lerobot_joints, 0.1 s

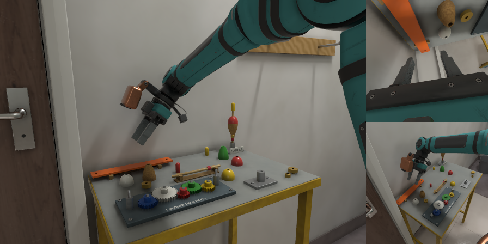R joints -29 14 93 40 78 -102, 628 474 113, -32 54 -78, -86 -50 0, 58. Camera -78 287 289, 98 7 -17, 6 -100 -2
{"j1.pos": -28.9, "j2.pos": 14.0, "j3.pos": 92.7, "j4.pos": 40.1, "j5.pos": 77.9, "j6.pos": -101.8, "grip.pos": 52}

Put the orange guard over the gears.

{"j1.pos": -29.9, "j2.pos": 17.2, "j3.pos": 89.5, "j4.pos": 39.9, "j5.pos": 79.3, "j6.pos": -103.5, "grip.pos": 52}
